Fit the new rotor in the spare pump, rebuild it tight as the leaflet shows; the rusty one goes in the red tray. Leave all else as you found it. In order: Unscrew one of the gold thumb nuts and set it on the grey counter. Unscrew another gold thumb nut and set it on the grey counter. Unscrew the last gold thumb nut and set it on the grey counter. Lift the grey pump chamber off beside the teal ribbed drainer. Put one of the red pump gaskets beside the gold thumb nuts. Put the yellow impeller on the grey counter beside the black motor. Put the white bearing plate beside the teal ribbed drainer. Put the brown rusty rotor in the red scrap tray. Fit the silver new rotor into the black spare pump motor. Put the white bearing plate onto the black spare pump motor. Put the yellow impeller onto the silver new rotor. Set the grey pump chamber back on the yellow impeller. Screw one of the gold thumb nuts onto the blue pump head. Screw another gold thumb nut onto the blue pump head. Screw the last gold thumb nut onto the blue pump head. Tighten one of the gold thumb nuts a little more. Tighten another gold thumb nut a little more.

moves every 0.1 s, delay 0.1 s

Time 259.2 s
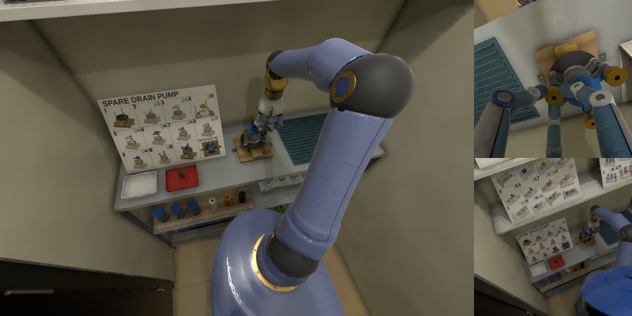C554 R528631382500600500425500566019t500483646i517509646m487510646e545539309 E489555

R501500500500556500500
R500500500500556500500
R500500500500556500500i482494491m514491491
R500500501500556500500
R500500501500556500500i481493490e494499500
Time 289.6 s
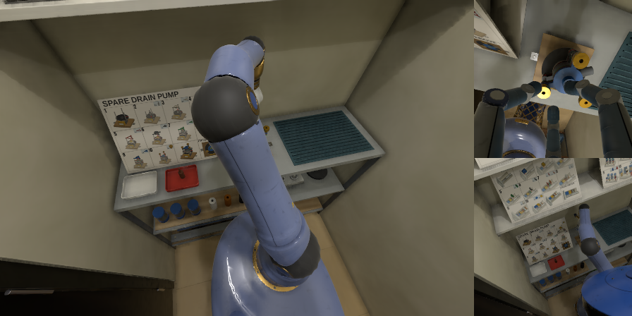C554 R508623381500600501599500511036t500474647i523513646m478513646e494544304 E489555

R497519489499463500500
R498524496
R500517500
hold
R501500499500500500500
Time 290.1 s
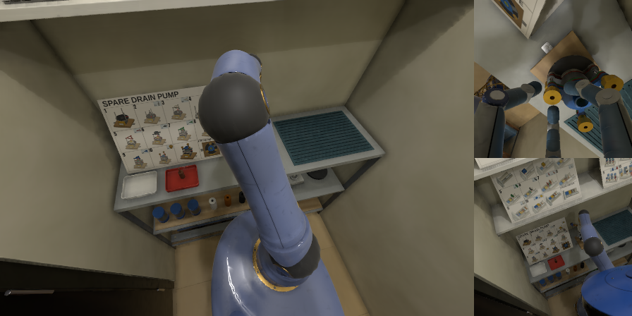C554 R507631377500600500585500552036t500474647i523513646m478513646e498542301 E489555

hold
Rt500503500i498500501m502499501
R499500500t500506500i494497501m506496501
R498500500i491495500m509494500
Rt500506500i495497500m505496500
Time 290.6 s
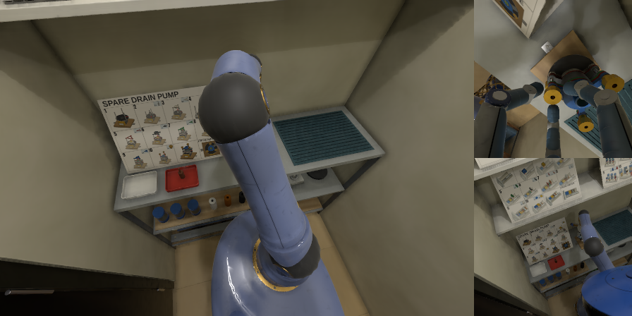C554 R507631377500600500585500552029t500478647i520512647m481512647e498542301 E489555

Rt500506500i495497500m502499499
Rt500504498i495497497m507496496
R500500500500504500500t500509495i488493493m515491492
R500500500500523500500t500512493i483490489m520488488
R500499500501544501500i484491491m519489490
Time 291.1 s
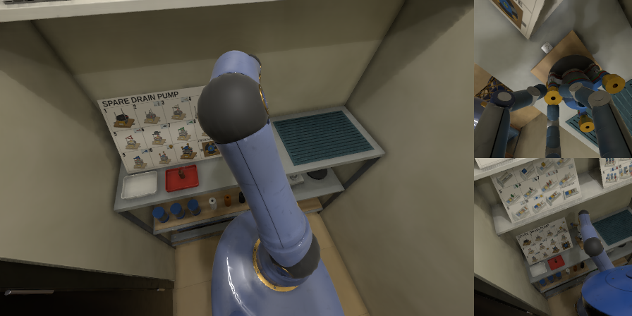C554 R507631377500600500588500548020t500482646i515508646m483510647e497542301 E489555

R499499500501556501500t500512494i483492490m518488489e481510499
R499498500501558500500t500514493i480492489m519485488
R499498500501558500500t500515492i476493486m520483486
R499498499501558500500t500516492i475493485m520481485
R499498499501558501500t500515492
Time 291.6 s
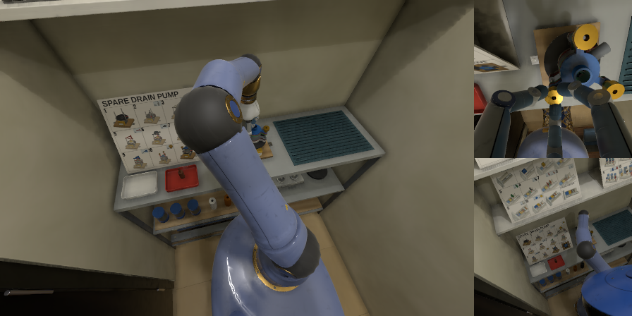C554 R507631377500600500588500452018t500484645i516505646m486512646e488546301 E489555

R499498499501554501500i474494485e478517502
R499498499500535500500m519480485
R499498499500514500500i473496485m518480486
R499498499
R499498499500500500500i472497485m517479486
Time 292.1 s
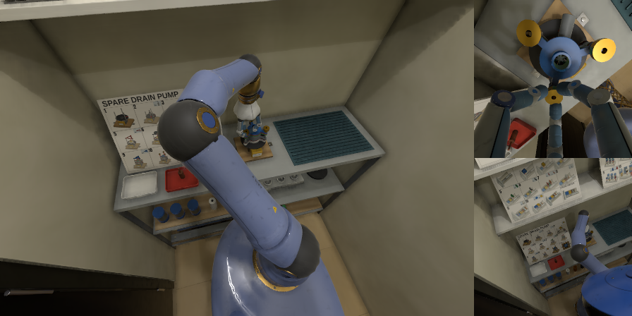C554 R507632377500600500543500410018t500484645i517504646m487512646e480553301 E489555

hold
R500500499i471498485m516478486
hold
hold
R499499500i472499485m517478486
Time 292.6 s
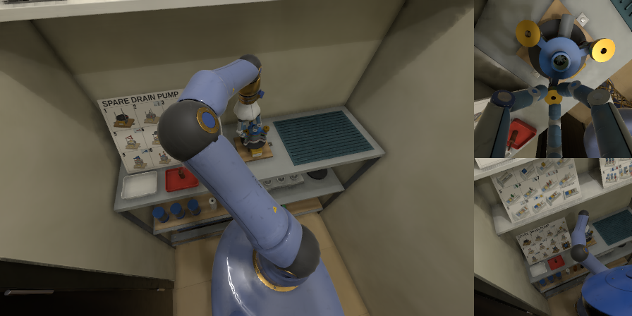C554 R507632377500600500543500410018t500483645i516505646m486511646e480553302 E489555

Rt501514493i475499487m515481488
R499499499t500506498i490498496m507492496
R498498499t500499500i500499500m501500500
Rt500499500i501500500m499500500
Rt500498499i501501499m498500499
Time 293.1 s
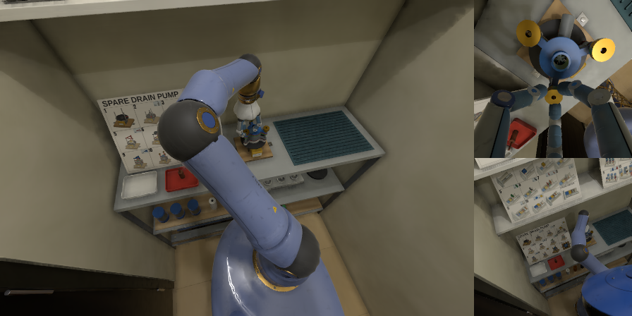C554 R507631377500600500543500410021t500482646i518505647m486512647e480553302 E489555

R499499499t500498499i500502499m498500499
Rt500496500i502503499m495502500
Rt500490501i507508500m490504501
Rt500484501i513513500m486506501
Rt500481501i516513500m483508500
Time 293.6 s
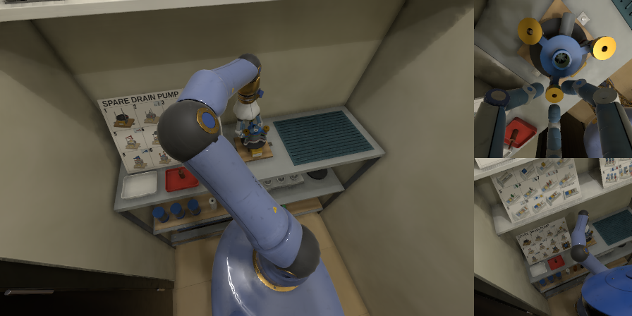C554 R507631377500600500543500410035t500475646i523511646m479514647e480553301 E489555

Rt500480500i516511500m483509499
Rm487507499
Rm492504500
hold
hold
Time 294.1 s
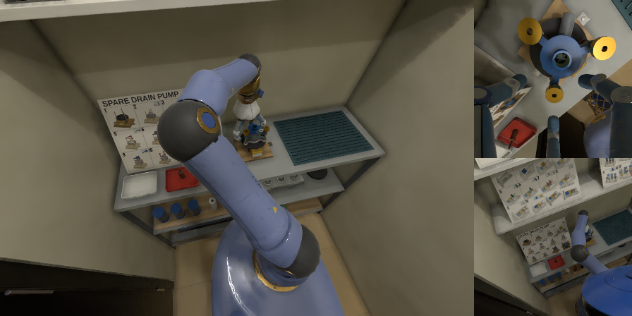C554 R507631377500600500543500410079t500452646i541523646m459524647e480553301 E489555

Rm499500500
R500499500
R500492500500495500500
R501482500500489500500
R508471498500480500500
R517465497499472500500
R536471494499472500500
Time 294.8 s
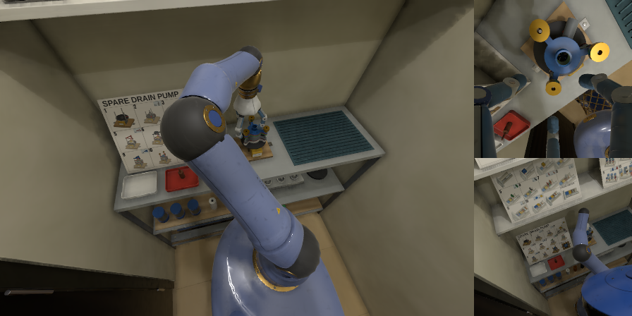C554 R508624377500600501557500418079t500452646i541524646m459524647e484549300 E489555

R554482491499476499500
R565491489499480499500
R568494488500483500500
R567496488499484500500e530491507
R566497488499485499500e527494509
